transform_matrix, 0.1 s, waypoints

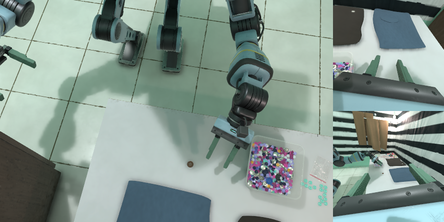R 564 -194 705, 24 97 -7, 94 -22 28, 110. L 613 348 471, 75 -25 -61, -32 -95 0, 46. Camera 837 239 1376, -36 -7 -93, -19 98 -1
right matrix: -0.252 0.937 0.243 0.564 0.133 -0.215 0.967 -0.194 0.959 0.276 -0.070 0.705; gripper: 0.110
left matrix: 0.579 -0.317 0.751 0.613 -0.191 -0.948 -0.253 0.348 0.793 0.003 -0.609 0.471; gripper: 0.046

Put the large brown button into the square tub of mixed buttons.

left matrix: 0.550 -0.371 0.748 0.608 -0.219 -0.929 -0.299 0.293 0.806 0.001 -0.592 0.446
